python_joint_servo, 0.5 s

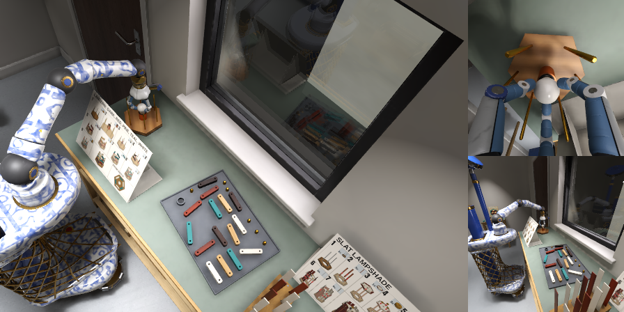R joints -31 61 -37 63 35 67 141, 644 136 115, 0 1 -100, -82 -57 0, 42, tips 0 -28 146, 26 14 146, -25 16 146. Torso joints 585. Base. Camera 64 -828 1423, 47 30 -83, 71 -69 15
arm.servo_j([-0.540, 1.057, -0.649, 1.097, 0.616, 1.169, 2.452])
arm.gripper.move(0.042)
arm.move_thumb(0.000, -0.028, 0.146)
arm.move_index(0.026, 0.014, 0.146)
arm.move_middle(-0.025, 0.016, 0.146)
torso.move(0.585)
base.move(0.000, 0.000, 0.000)

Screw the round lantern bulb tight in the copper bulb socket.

arm.servo_j([-0.539, 1.058, -0.647, 1.096, 0.617, 1.169, 2.450])
arm.gripper.move(0.053)
arm.move_thumb(0.000, -0.034, 0.146)
arm.move_index(0.030, 0.017, 0.146)
arm.move_middle(-0.030, 0.018, 0.146)
